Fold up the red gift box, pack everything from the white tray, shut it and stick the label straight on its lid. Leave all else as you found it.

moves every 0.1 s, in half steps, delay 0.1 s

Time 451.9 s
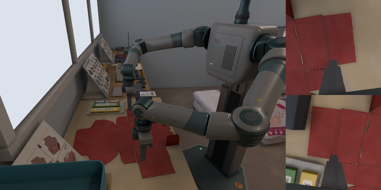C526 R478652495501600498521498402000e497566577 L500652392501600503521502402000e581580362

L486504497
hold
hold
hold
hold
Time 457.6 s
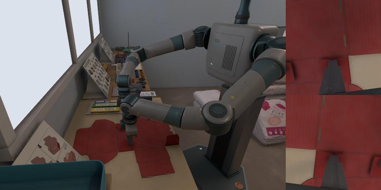C526 R478659462504598480520480404000e494574556 L486658424496598520520520404000e568587380

R492418547510500501500e488448525 L514420455490500499500
R487410559516500501500e486436519 L519412442486500499500
R482414554522498494500 L528412448480500506500
R475420540523498488500 L531420459479498512500
R480440522517498487500 L526442478483498511500
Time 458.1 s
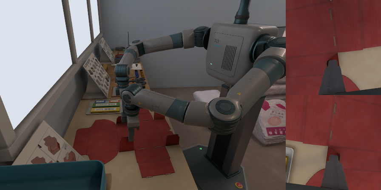C526 R475644471505599489520488403000e492565561 L489644416494599511520512403000e569580373

hold
L508488495496500502500
hold
hold
hold
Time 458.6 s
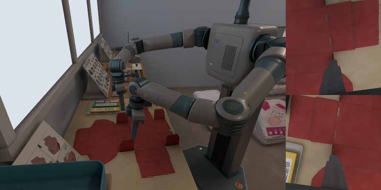C526 R473638473510599495520493402000e491560558 L491638414490599505520507402000e572577368

hold
hold
R502496500 L504498500
hold
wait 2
R500500500504500496540 L527502506497500514540
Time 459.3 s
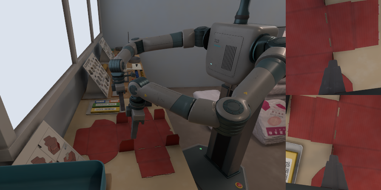C526 R473638473510599495520493402000e491560558 L491638414490599505520507402000e572577368

R496500500505500492500 L551504512492500529500
R492500499507500487500 L574508516489498539500
R492498497507500485500 L582506517488498543500e588536443
R492500499509500485500 L582506517488498545500
R490502499509500485500 L582506519488500545500
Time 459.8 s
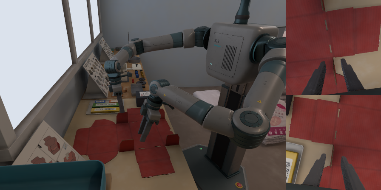C526 R471638473517599498520495402040e491560554 L502640416469595499520505402040e583582360

R490504501509500485500 L582504519488500545500
R492504499507500485500 L582504521488500543500
R494506500507500485500 L582504519488500543500
R494508499507498485500 L582502519488498543500
R494514500507500485500 L582504519488498545500
